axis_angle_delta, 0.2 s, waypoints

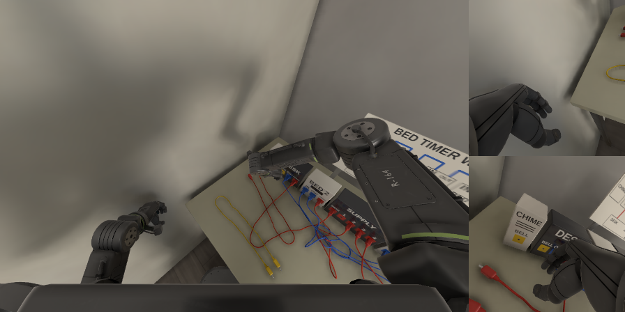R 526 -162 84, 12 5 -99, 34 -94 0, 26, tips 13 20 104, 18 59 105, 4 59 105, -10 59 102, -23 60 92. L 322 261 121, 2 -14 -99, -99 -17 0, 28, tips 13 -19 104, 17 -60 105, 3 -59 105, -11 -60 102, -23 -62 91. Base. Head 0 50. Camera 129 1 702, 64 0 -77, 0 -100 0

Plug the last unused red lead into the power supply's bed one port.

right position: 4.0 2.7 -2.2; rotation: 0.39 -0.37 -0.84 1.2; gripper: 2.6; thumb: 0.0 0.0 0.0; index: 0.0 0.0 0.0; middle: -0.1 0.1 0.0; ring: 0.0 0.0 0.0; little: 0.0 0.0 0.0
left position: 0.0 0.0 0.0; gripper: 2.7; thumb: 0.0 0.0 0.0; index: 0.0 0.0 0.0; middle: 0.0 0.0 -0.1
head: -0.1 0.0
